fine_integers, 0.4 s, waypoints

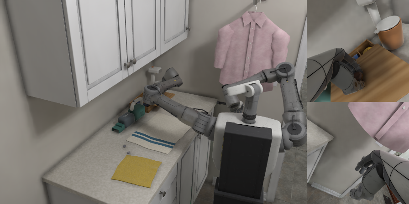R 451 82 121, 24 -6 -97, 94 -23 25, 54, tips 13 16 134, 25 86 135, 6 86 135, -11 86 131. L 625 654 97, -1 0 -100, -22 -98 0, 18, tips 15 -31 134, 26 -64 136, 6 -66 135, -11 -59 132. Base. Camera -1303 48 1061, 85 29 -45, 32 -95 -1
45057,8191,12098,23104,18122,2258,5390,1285,1576,13419,2465,8572,13537,638,8600,13518,-1148,8599,13139,62464,65371,9694,-31189,3428,90,1828,1530,-3060,13386,2552,-6413,13553,620,-6603,13511,-1118,-5946,13170,0,0,0

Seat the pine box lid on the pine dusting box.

45112,8152,12075,23145,18121,2324,5440,1277,1472,13419,2488,8624,13613,644,8611,13509,-1131,8551,13176,63537,73020,9641,-31219,3565,36,330,1131,-4661,12981,2362,-5270,13171,594,-6171,13330,-1119,-5944,13173,75,-4,-7
